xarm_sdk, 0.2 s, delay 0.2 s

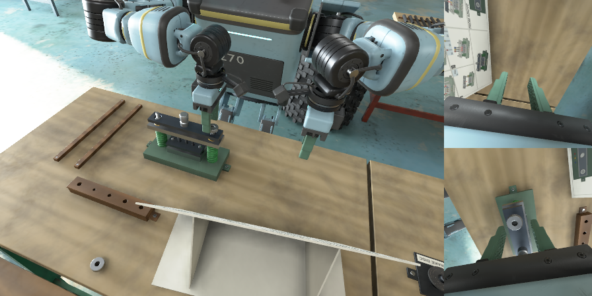R 434 2 177, 0 0 -100, 100 2 0, 46. L 470 254 211, 0 0 -100, -100 0 0, 38. Base. Camera 931 205 617, -67 -22 -71, -35 94 4
right.set_servo_cartesian([434.5, 2.0, 177.1, -179.9, 0.1, 91.2])
right.set_gripper_position(359)
left.set_servo_cartesian([470.4, 253.7, 211.3, -179.8, 0.0, -90.2])
left.set_gripper_position(293)
base.move(0.0, 0.0, 0.0)

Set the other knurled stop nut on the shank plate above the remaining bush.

right.set_servo_cartesian([505.6, -68.1, 185.8, -180.3, 0.3, 102.3])
left.set_servo_cartesian([469.8, 253.9, 214.6, -179.9, 0.1, -90.1])
base.move(0.2, -0.1, 0.0)
